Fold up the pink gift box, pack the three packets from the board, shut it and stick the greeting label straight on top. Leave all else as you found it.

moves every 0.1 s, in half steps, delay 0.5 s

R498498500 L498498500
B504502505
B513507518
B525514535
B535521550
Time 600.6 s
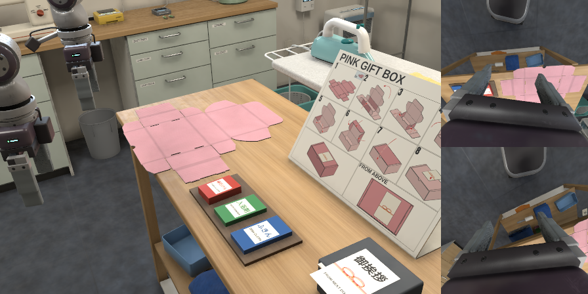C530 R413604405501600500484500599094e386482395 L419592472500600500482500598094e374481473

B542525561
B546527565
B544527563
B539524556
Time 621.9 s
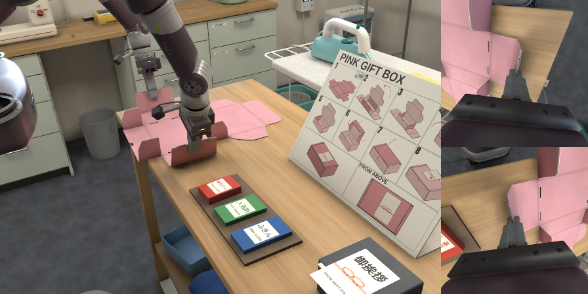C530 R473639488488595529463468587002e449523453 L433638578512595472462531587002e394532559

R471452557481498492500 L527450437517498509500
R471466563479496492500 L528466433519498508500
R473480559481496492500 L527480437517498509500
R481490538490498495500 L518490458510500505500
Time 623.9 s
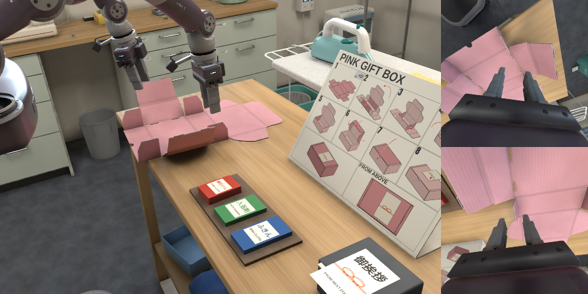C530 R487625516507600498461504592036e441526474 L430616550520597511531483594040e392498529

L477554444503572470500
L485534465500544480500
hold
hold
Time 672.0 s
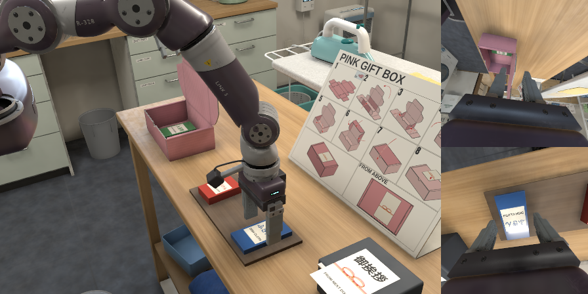C530 R510646413500600500457500590078e467533415 L453602574526580445591500542035e396525559

R498488500500498498492
R498442500
R493394507500500500504
R477390538
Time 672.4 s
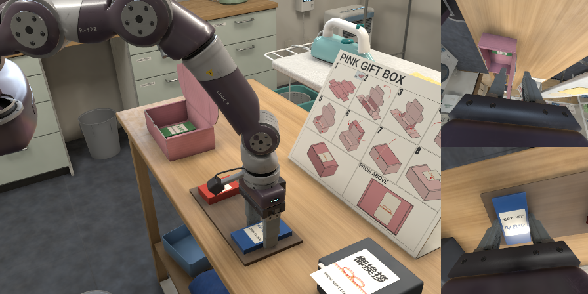C530 R510648413500600500458500591057e467534415 L453602574526580445591500542035e396525559

R458414574
R447452601500502502500
R440480616
R436492622
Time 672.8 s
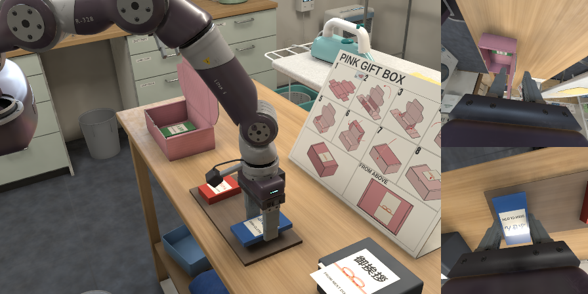C530 R510640413501600500457500590057e466529416 L453602574526580445591500542035e396525559

R436492620502502502500
R436492620
R436494620502502502500
R436494622
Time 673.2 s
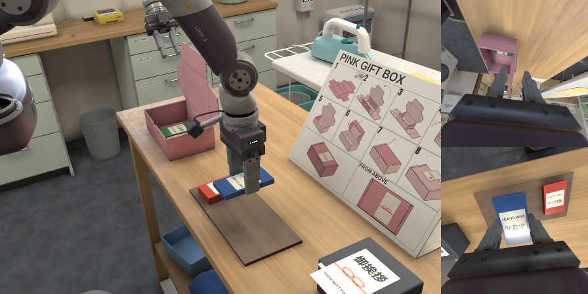C530 R500625433501600500458501591057e458509429 L453602574526580445591500542035e396526560

R436492622
R438494622502502502500
R442496621
R449502625
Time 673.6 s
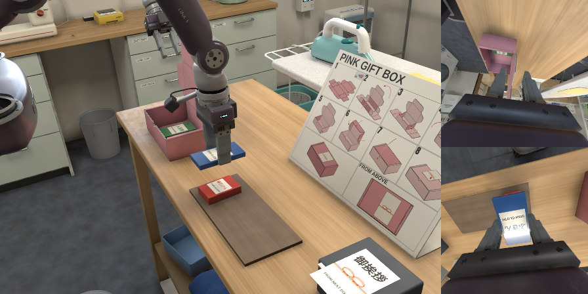C530 R488624456501600500459501591057e453506441 L453602574526580445591500542035e396525560

R457506628
R461510632
R467510623502500500500
R479506576
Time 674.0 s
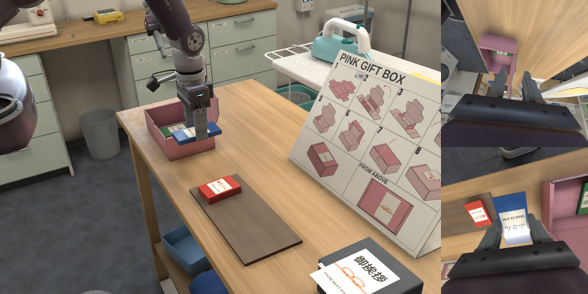C530 R474623486500600500460500592057e442506462 L453602574526580445591500542035e396525559

hold
R498498500
hold
R498498498
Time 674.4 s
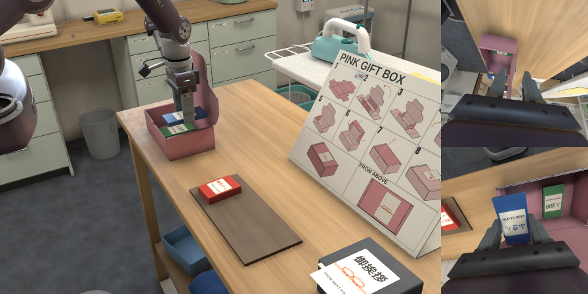C530 R467624511500600500460500592057e437513473 L453602574526580445591500542035e396525559

hold
R498504498
R498536498500498500500
R498570498498496500500
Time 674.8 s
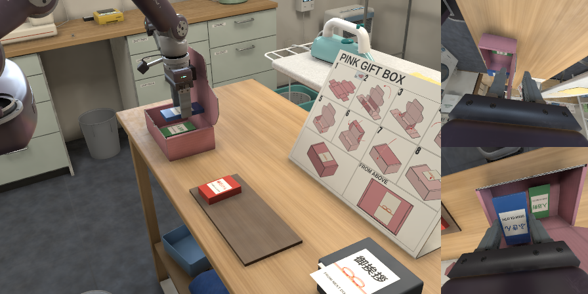C530 R465625517500600501460500592057e434517478 L453602574526580445591500542035e396525559

R500586498
R500582498
R500564498
R498544498
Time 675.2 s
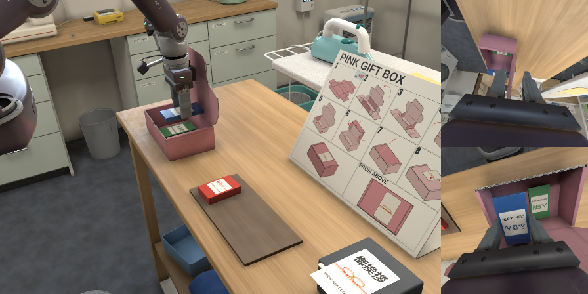C530 R465626517500600501460500592057e434517478 L453602574526580445591500542035e396525560

R500522498
R500506498502500500510
hold
hold
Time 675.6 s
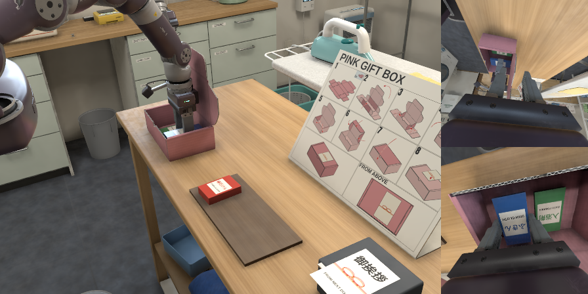C530 R465644517500600499459501591057e436531481 L453602574526580445591500542035e396525559

hold
R498490496
R498448496
R499402494
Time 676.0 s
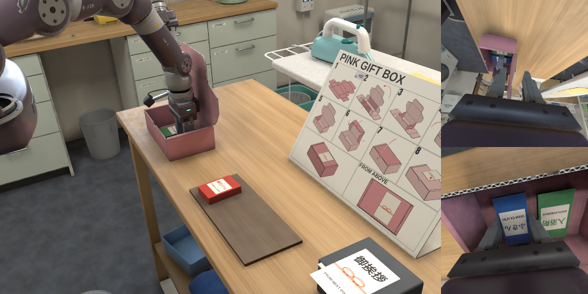C530 R465649517500600500459500591067e437537482 L453602574526580445591500542035e396525559

R502388480
R508400457
R519438424
R529472395498500502503
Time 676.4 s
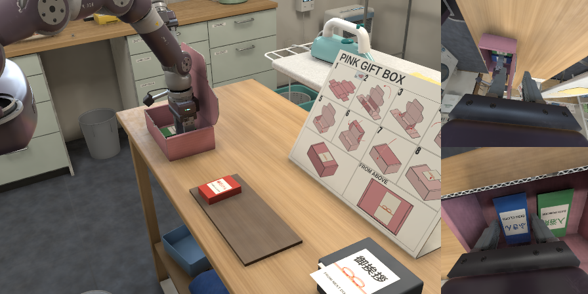C530 R465647517500600500459500591067e437536482 L453602574526580445591500542035e396525559

R532492381
R536500380498498500505
R540508382498496500500
R544516384498496500500
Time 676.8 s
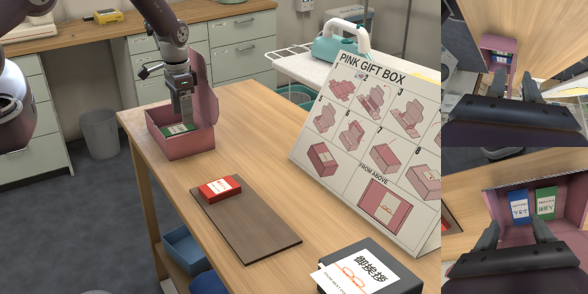C530 R467625509500600501459500591067e436514474 L453602574526580445591500542035e396525559

R548520387500494498500e551506441 Le502504500
R548522387500494498504
R547522390498496500500
R545520396498496500500
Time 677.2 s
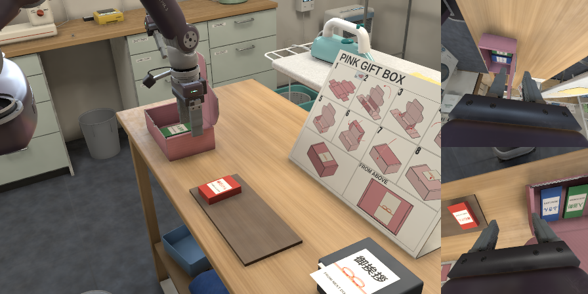C530 R475625484499600500457500590072e444508461 L453602574526580445591500542035e396526560

R526512433
R508504473
hold
hold
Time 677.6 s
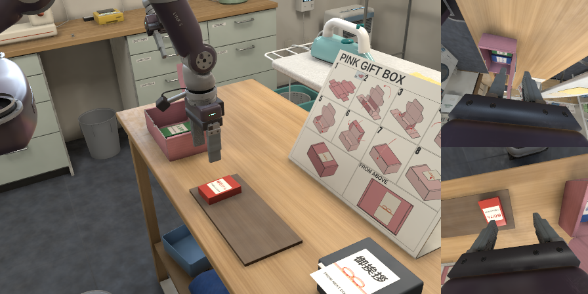C530 R484629463500600501454499589076e451509450 L453602574526580445591500542035e396525560

hold
R500500498
R500506498
R502536500500498498500
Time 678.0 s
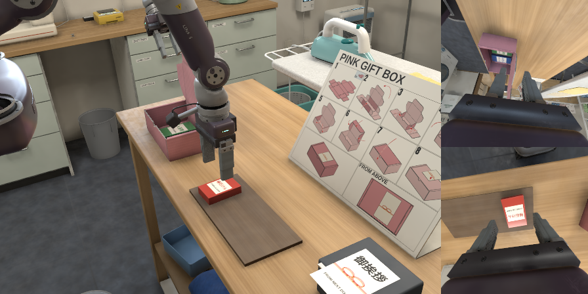C530 R489631452499600500453499588076e457512441 L453602574526580445591500542035e396525560

R502568502
R500574502
R500560500
R500534498
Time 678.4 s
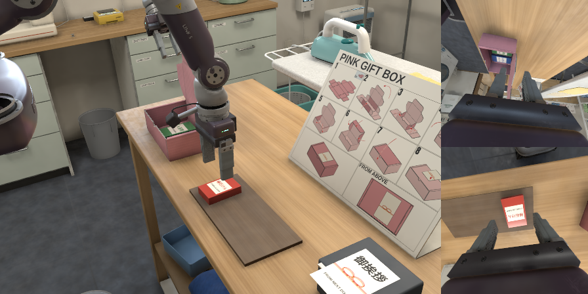C530 R489632452500600500453500588076e457512442 L453602574526580445591500542035e396525560

R498510498502500498474
hold
hold
hold
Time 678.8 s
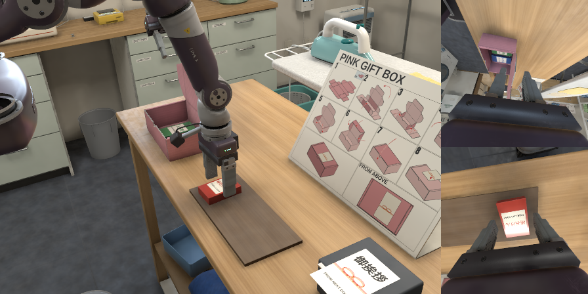C530 R490645452500600499452500588076e460522443 L453602574526580445591500542035e396525560

R500488498
R498442498500500500492
R493394507
R477388538500502502500
